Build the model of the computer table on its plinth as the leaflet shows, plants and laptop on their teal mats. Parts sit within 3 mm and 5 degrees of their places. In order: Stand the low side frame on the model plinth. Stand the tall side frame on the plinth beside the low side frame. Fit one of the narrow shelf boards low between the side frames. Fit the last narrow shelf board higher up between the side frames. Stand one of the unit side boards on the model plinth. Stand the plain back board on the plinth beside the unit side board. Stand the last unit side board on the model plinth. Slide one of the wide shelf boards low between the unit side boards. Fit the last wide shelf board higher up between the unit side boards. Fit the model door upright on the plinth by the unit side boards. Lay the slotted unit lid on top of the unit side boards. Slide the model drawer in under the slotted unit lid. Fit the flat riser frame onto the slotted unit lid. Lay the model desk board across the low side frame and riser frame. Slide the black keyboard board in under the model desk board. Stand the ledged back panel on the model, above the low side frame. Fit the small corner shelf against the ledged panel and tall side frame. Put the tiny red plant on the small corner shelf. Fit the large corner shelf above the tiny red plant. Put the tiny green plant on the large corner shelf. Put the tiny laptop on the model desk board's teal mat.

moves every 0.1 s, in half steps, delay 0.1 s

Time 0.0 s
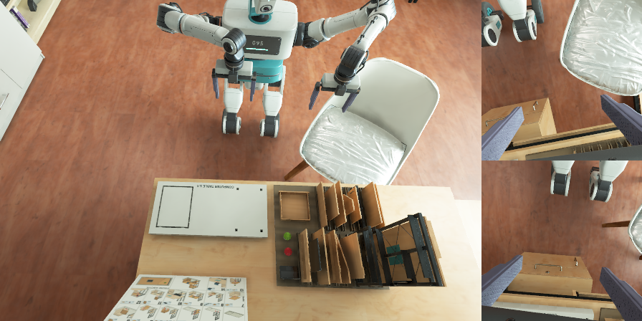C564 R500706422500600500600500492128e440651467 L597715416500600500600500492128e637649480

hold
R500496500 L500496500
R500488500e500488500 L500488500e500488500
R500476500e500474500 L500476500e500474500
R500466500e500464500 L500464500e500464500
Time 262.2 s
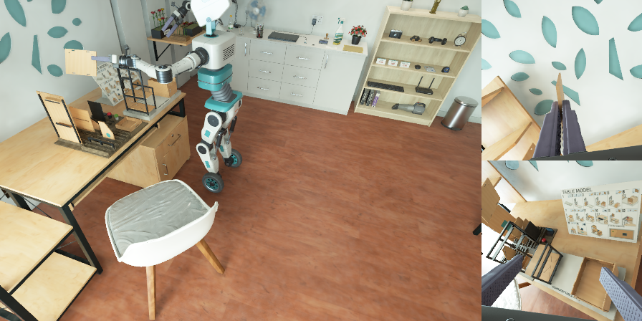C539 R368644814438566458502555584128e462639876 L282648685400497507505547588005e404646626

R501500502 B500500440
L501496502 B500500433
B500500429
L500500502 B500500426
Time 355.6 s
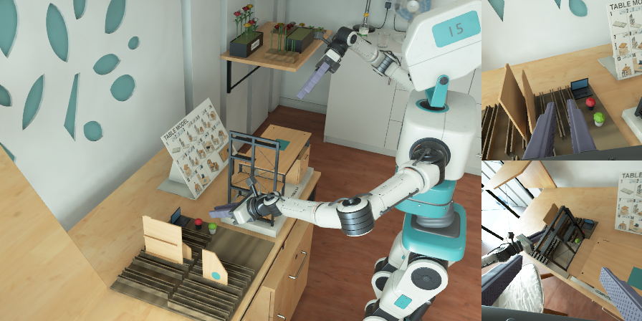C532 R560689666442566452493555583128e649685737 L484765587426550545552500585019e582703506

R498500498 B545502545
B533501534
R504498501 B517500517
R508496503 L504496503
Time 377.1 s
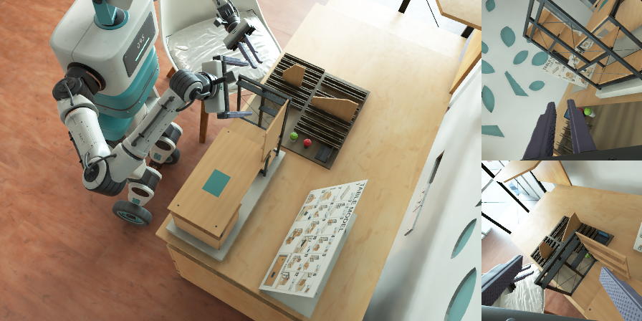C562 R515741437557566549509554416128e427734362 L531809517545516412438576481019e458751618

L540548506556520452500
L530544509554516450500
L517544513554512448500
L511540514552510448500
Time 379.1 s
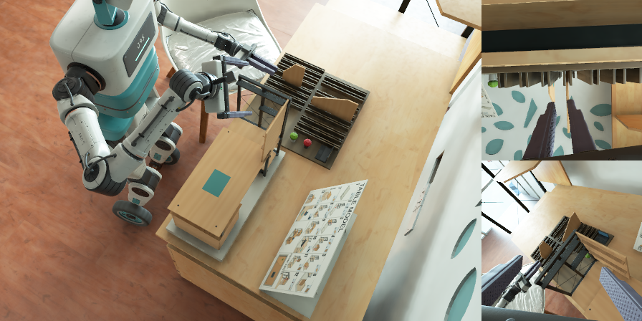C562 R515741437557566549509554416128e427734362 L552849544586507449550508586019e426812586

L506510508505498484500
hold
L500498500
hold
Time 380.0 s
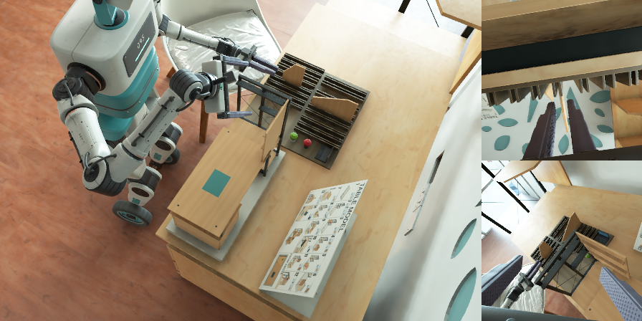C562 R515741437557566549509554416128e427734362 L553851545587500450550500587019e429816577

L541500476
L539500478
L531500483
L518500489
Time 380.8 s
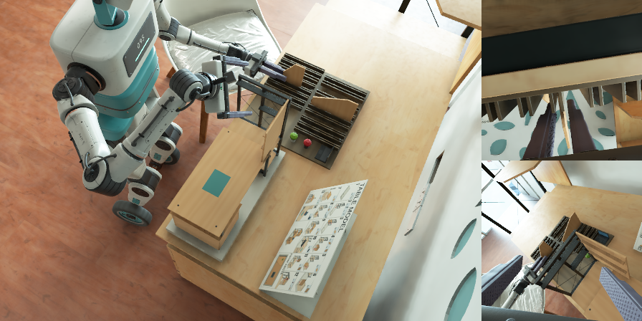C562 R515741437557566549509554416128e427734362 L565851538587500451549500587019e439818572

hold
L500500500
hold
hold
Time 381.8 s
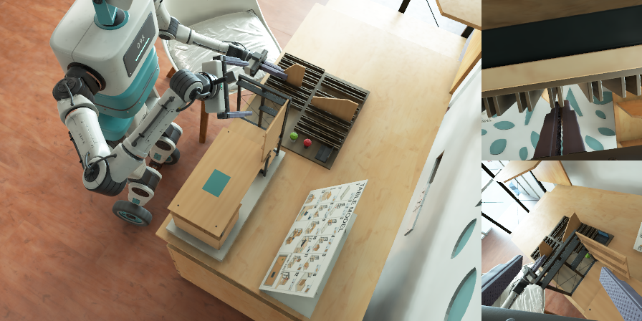C562 R515741437557566549509554416128e427734362 L565848538587500451549500587004e438817573

L498428492502500498500
L493418476510498494500
L486416457518496491500
L481418435529494487500
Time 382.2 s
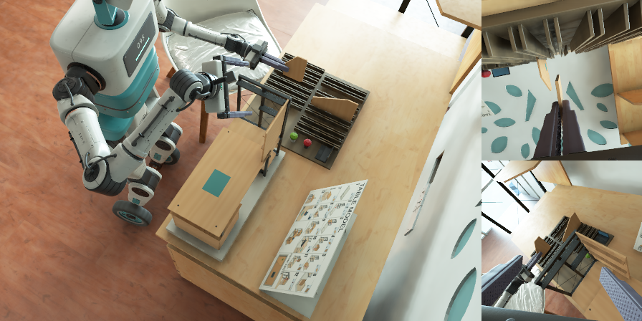C562 R515741437557566549509554416128e427734362 L564835536588501452548496587004e434814581

L475418419537494484500
L474418411539494482500
L474418409541492482500
L474418411541492482500
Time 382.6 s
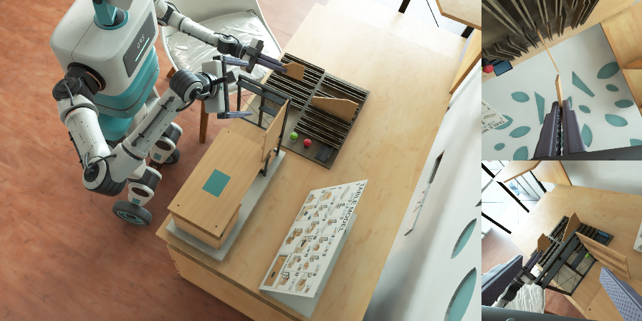C562 R515741437557566549509554416128e427734362 L559817519590503457542468585004e434811586

L472418415541492484500
L471416421543494484500
L471414425547496484500
L469410429549496484500
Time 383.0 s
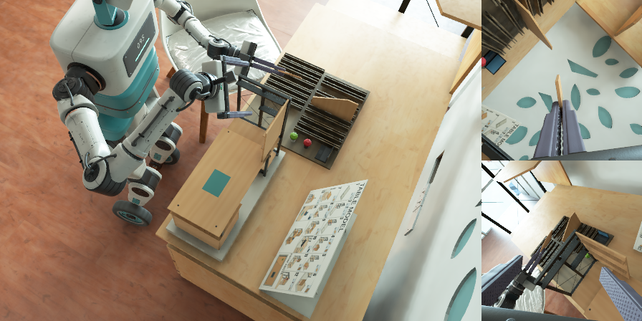C562 R515741437557566549509554416128e427734362 L552795498593504464529433569004e449809586

L467408433549496482500
L467406433549496482500
L467406435547496482500
L469410437545496484500e576478397
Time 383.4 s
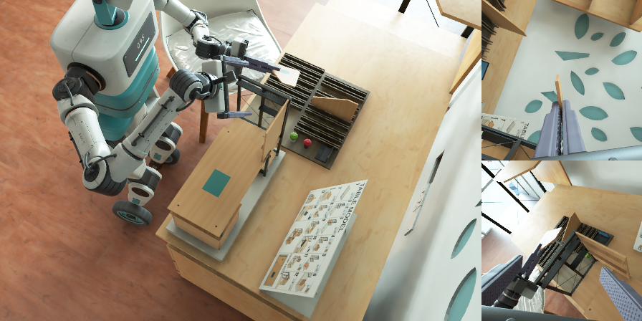C562 R515741437557566549509554416128e427734362 L544774482595504469517410539004e468809571

L472418443543496486500e570466401
L478436455533498487500
L485458471520500491500
L495478488510500496500
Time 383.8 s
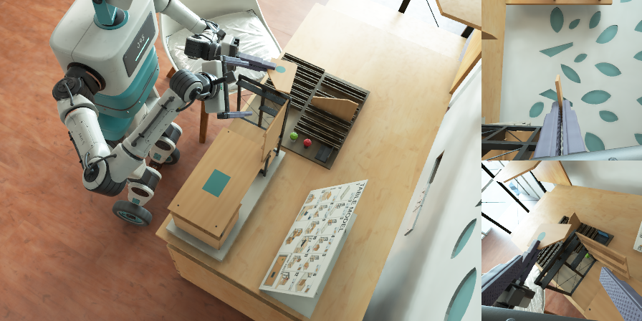C562 R515741436557566549509554416128e427734362 L539758471596503472507401513004e482803550

hold
L500500500
hold
hold
hold
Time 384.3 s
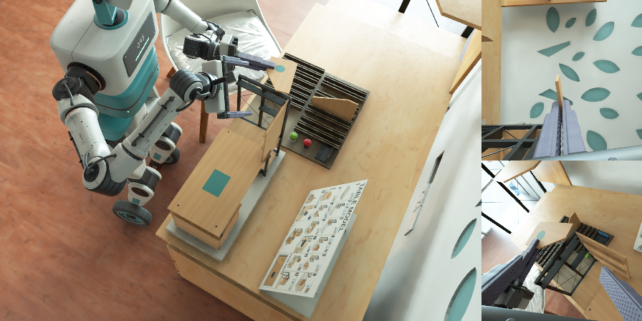C562 R515741437557566549509554416128e427734362 L538757470596503472506401510004e484801546

B497500495
B490500481
L498498498 B482501464
R494496498 B475501451
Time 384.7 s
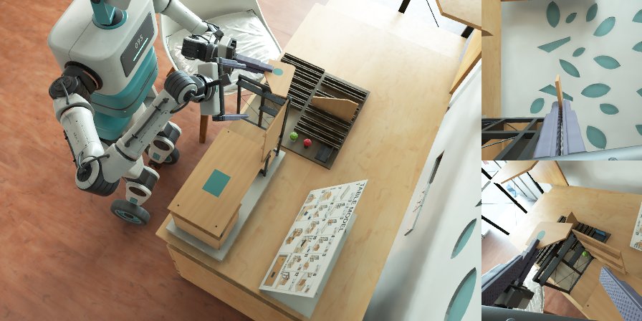C562 R511741433558567547505554416128e422734362 L535757465595503468507401510004e483801545

R496498498 L496498498 B472501446
B475501450
B482501463
L504502502 B491500482
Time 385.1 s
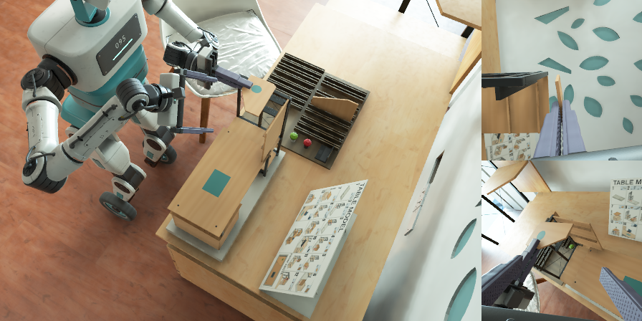C562 R491741421565566538494554416128e391734365 L519756450590503456508401509004e480801535

L506502502500500500500
R504502502
hold
hold
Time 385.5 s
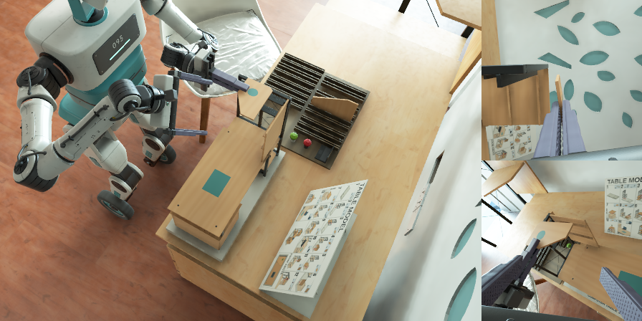C562 R487741420566566536491554417128e385734366 L517757447588503453508401508004e479801534

hold
hold
L500518498502502498500
L498538496504502496500
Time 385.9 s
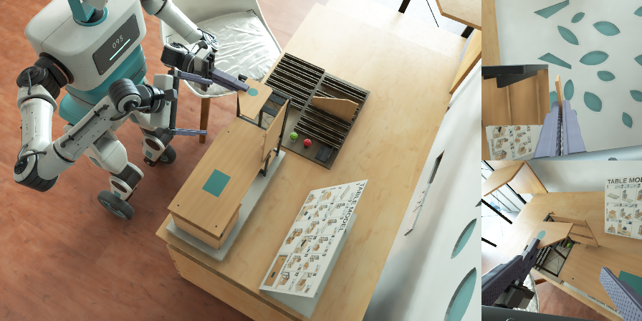C562 R487741420566566536491554417128e385734366 L516757447588503453508401508004e479801534

L498560496504502492500
L496582494506504492500
L496592496508504492500
L498588498508504494500
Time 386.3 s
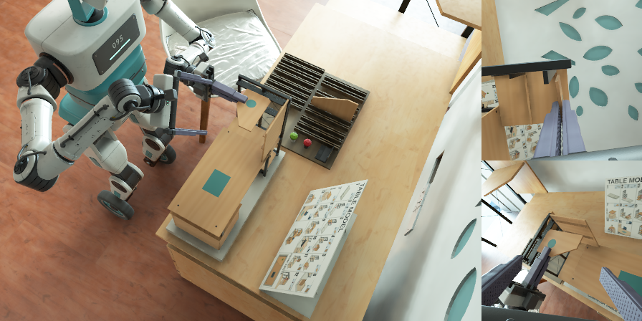C562 R487741420566566536491554417128e385734366 L516772446587500451503400504004e476805542

L500568500506502496500e489506532
L500546500e495502518
L500524500
hold
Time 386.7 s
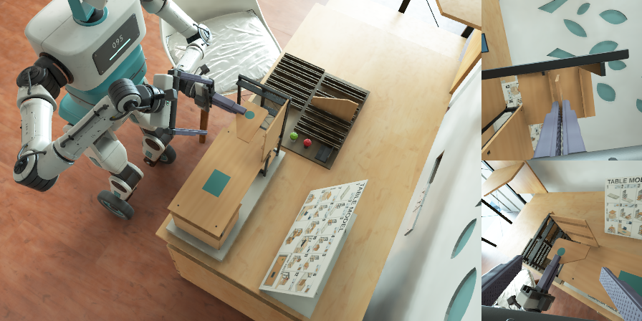C562 R487741420566566536491554417128e385734366 L516785446587500450500400500004e473807550

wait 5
L500498500
hold
hold
hold
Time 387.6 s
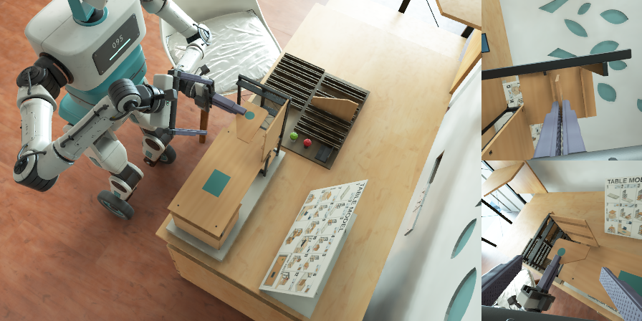C562 R487741420566566536491554417128e385734366 L516786446587500450500400500004e473807550

L506502498
L516504497
L528506495
L534508493
L534510493
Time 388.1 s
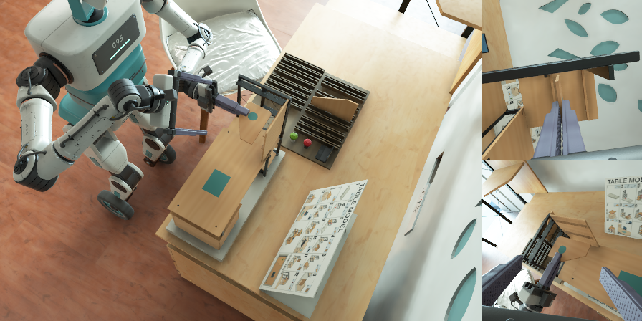C562 R487741420566566536491554417128e385734366 L519787445587500450500400500004e474807550

L532510495
L526510499
L518510501
L508508500
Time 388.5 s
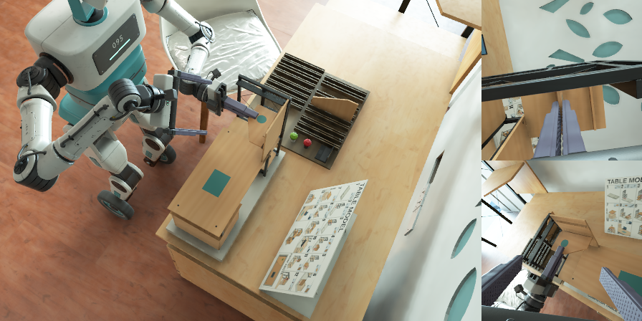C562 R487741420566566536491554417128e385734366 L526789444587500450500400500004e475805551

L502504498
hold
L500500500
hold
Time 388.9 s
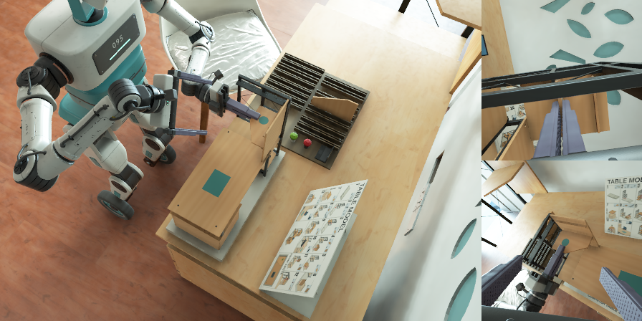C562 R487741420566566536491554417128e385734366 L527790444587500450500400500004e475805551

hold
hold
hold
L500502500
hold
hold
L500502500500500500510
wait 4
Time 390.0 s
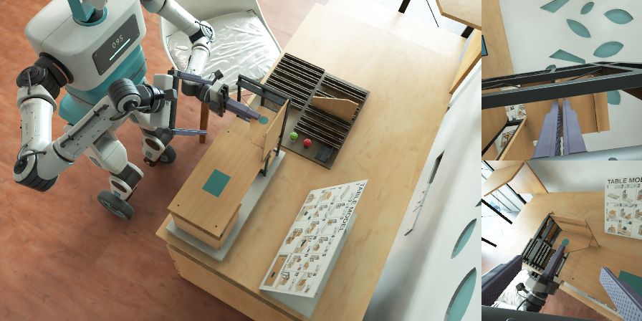C562 R487741420566566536491554417128e385734366 L527790444586500450500400500014e475805551

hold
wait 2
L488498507
L473500517
L457502526502500498500
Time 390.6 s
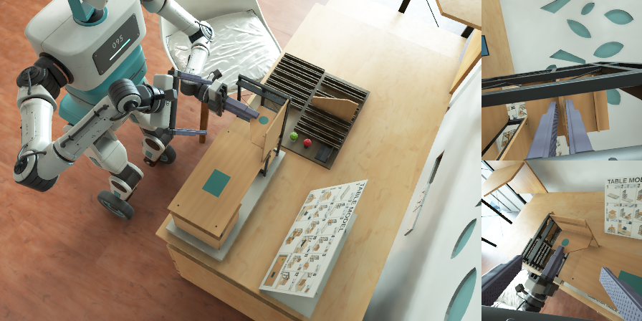C562 R487741420566566536491554417128e385734366 L526790445587500450500400500014e475805552

L444506538504500498531e485506533
L440520550508504494500
L441536560516508489500
L445552568525510483500
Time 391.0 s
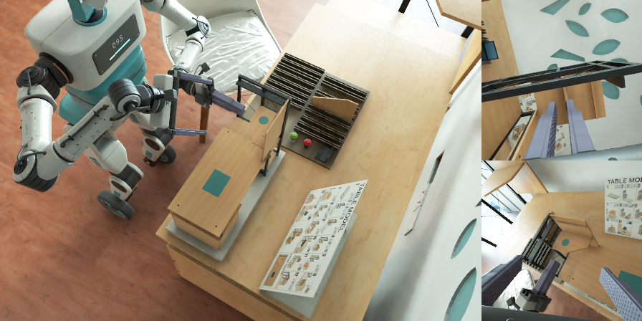C562 R487741420566566536491554417128e385734366 L513794455585500448497400494028e471806560

L451564574529512479500
L457568574533514479500
L469566571535514479500
L497560562539514478500e511434569
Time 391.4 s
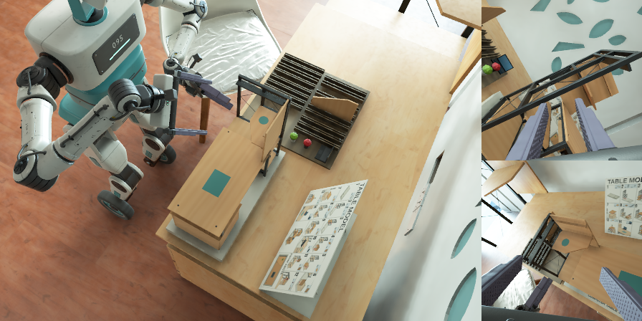C562 R487741420566566536491554417128e385734366 L503807471580501440480406473045e467799582

L530554553543512478500e524428553
L562544543547512476500
L585540536551510476500
L595538530551508478500
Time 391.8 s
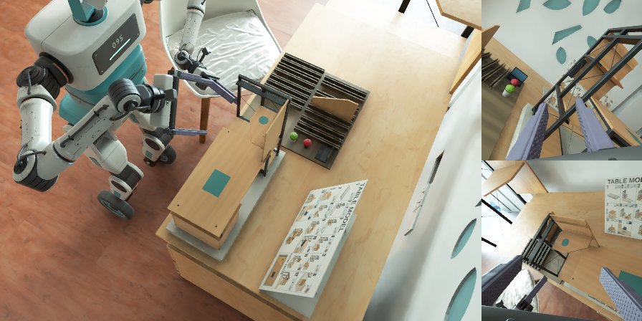C562 R487741420566566536491554417128e385734366 L512818482574509434460426446045e471784594

L595538522549508480500
L594542506547506484500
L593546488544504490500
L593550468540500496500
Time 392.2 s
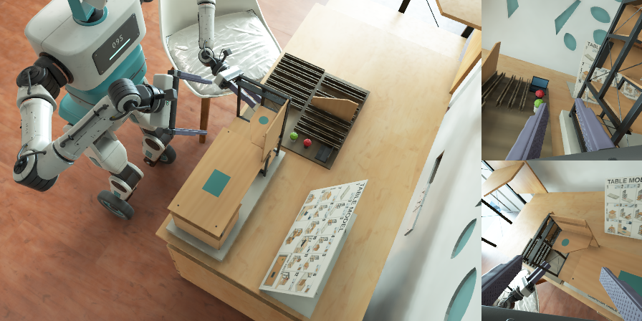C562 R487741420566566536491554416128e385734366 L533828485573523435448456426045e476776595

L592554454538498498500
L590556448536498500500e552518412
L590554448536496502500
L586552450536496500500
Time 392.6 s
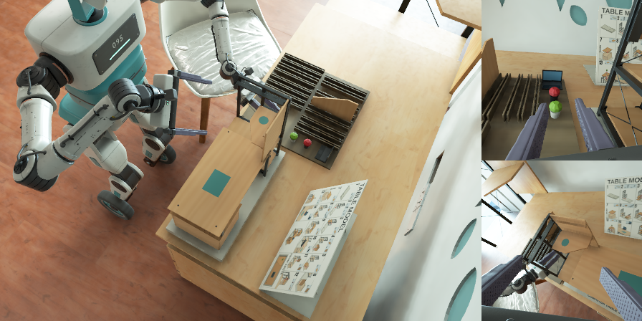C562 R487741420566566536491554416128e385734366 L554839475574538445448480417045e485781581

L576548453532498499500
L559536466524498501500
L539524478516498501500
L518514489510498500500
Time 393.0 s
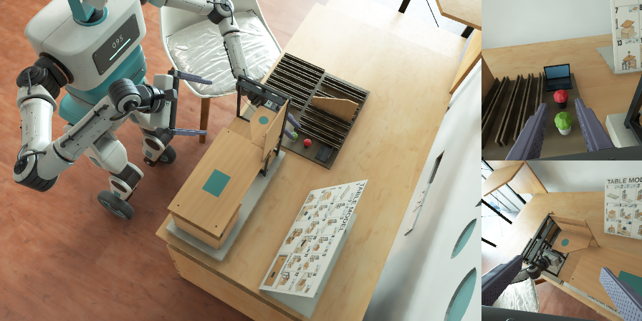C562 R487741420566566536491554416128e385734366 L569848467575548454450497414045e493781560

hold
hold
hold
L510506494
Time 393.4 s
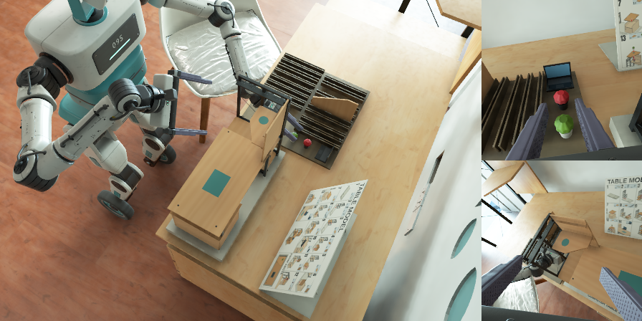C562 R487741420566566536491554416128e385734366 L571849465575550457450500413045e494781556

L523514487
L533522479
L541526476498500500500
L537522478
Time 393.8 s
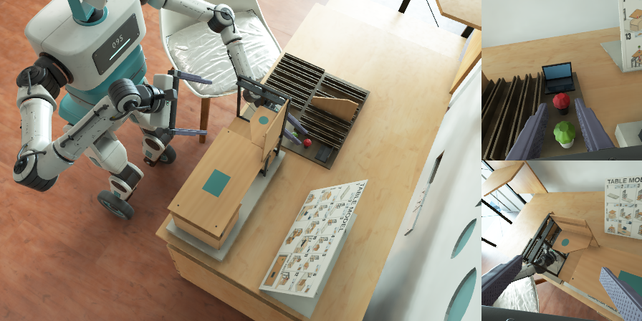C562 R487741420566566536491554416128e385734366 L577853462575550457450500413045e494783550

L529520483
L518512489
L510508494
hold
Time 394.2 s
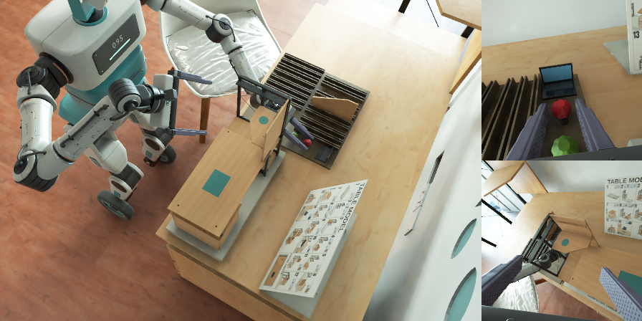C562 R487741420566566536491554416128e385734366 L582857459575550457450500413045e493785540

hold
L500500500500500502497
L500500500
hold
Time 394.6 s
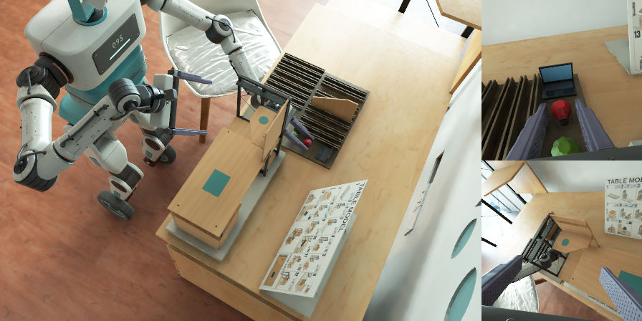C562 R487741420566566536491554416128e385734366 L583857459575550457450499413045e493785539

hold
L500500500500500498497
hold
L500500500500500500497
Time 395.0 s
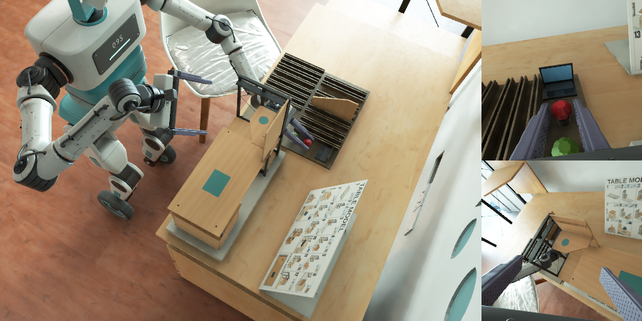C562 R487741420566566536491554417128e385734366 L583857459575550457450500413039e493786539

hold
L500500500500500500497
hold
L500500500500500500497
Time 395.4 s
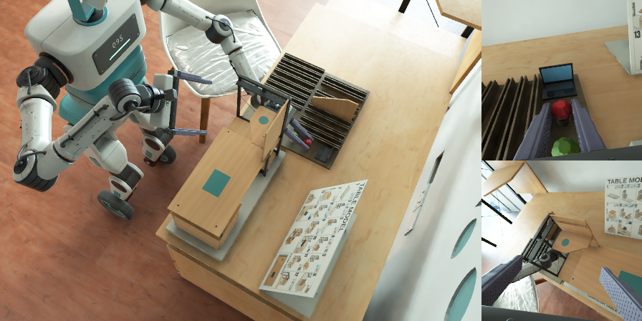C562 R487741420566566536491554417128e385734366 L583857459575550457450500413031e493786539

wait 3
L500488500
L500470500
L500450500
L500434500
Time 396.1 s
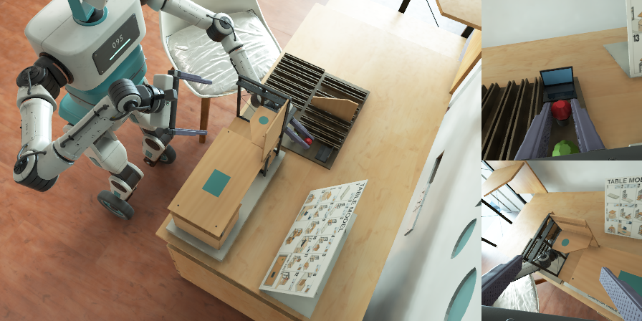C562 R487741420566566536491554417128e385734366 L583854459575550457450500413031e494784541

L502418504500498500500
L504406508500496498500
L505396514500492494500
L507390518500490492500
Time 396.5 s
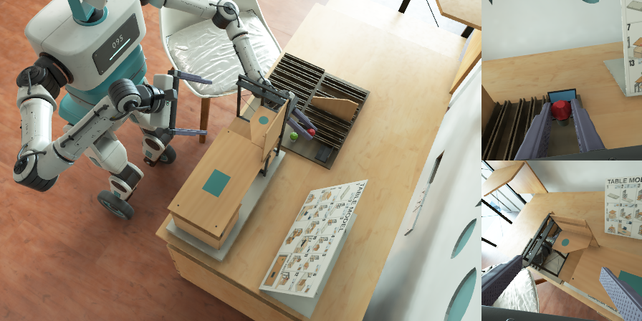C562 R487741420566566536491554417128e385734366 L583836460576549458452500412031e499774549

L509386518498490492500
L509384520498488492500
L507382520498488492500
L507382520498488492500e507452516
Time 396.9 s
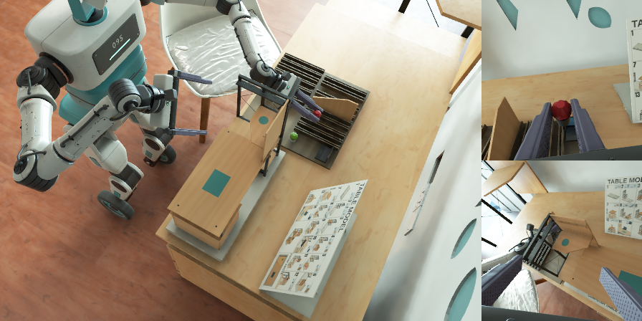C562 R487741420566566536491554417128e385734366 L585811464582544464459502409031e501763556

L507384516496486494500e508452504
L504384508494482496500e509454488
L500382500492480498500
L496386496490478498500
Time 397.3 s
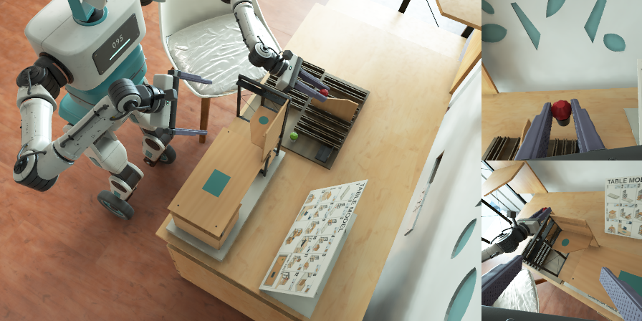C562 R487741420566566536491554417128e385734366 L586785468588539473470501405031e503753557

L494390494490476500500
L494400494490478500500
L496424496492484500500
L498450498494490500500
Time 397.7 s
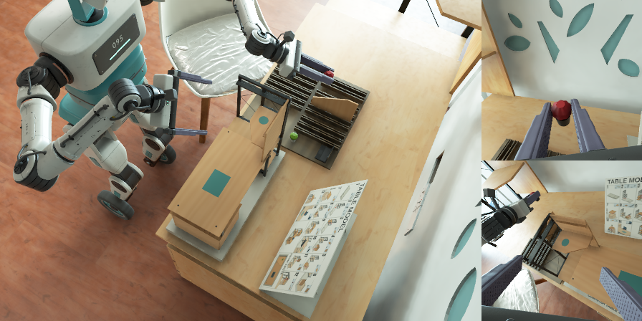C562 R487741420566566536491554417128e385734366 L585760466592537485486494401031e504744549

L500476500
L500492498
L502500500500498498500
hold
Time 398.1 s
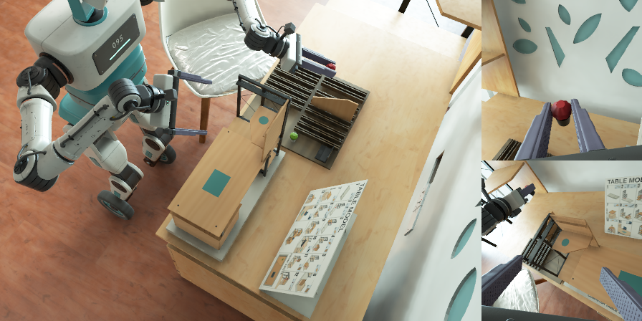C562 R487741420566566536491554416128e385734366 L584753466592537488491491401031e504741546

L500502500500500500500
hold
B492500495
B479500486
